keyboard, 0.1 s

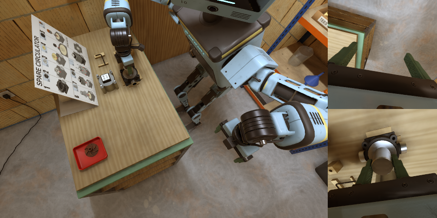R -169 729 566, 0 100 0, 45 0 -89, 43. L 247 606 136, 0 100 0, 46 0 -89, 110. Base. Camera 838, 2 91 41, 100 -3 0

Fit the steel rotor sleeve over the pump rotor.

R> z15
